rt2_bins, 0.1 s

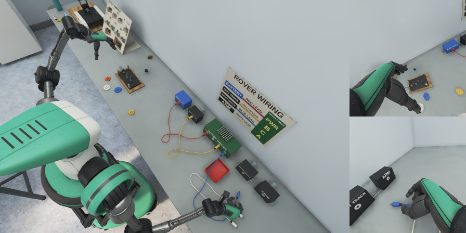R 432 -659 850, 71 -1 -70, -2 -100 0, 14, tips 14 27 125, 15 67 125, 7 43 74, -10 40 66, -22 39 60. L 476 359 1234, 0 0 -100, -100 0 0, 96, tips 15 12 123, 21 -106 124, 4 -106 125, -13 -107 122, -28 -104 102. Base. Camera 116 -448 1911, 40 32 -86, 66 -75 3

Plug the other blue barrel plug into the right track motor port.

0 136 127 123 128 128 129 219 128 128 128 128 128 128 128 128 128 128 128 128 128 128 128 128 128 128 128 128 128 0 128 128 128 128 128 128 128 128 128 128 128 128 128 128 128 128 128 128
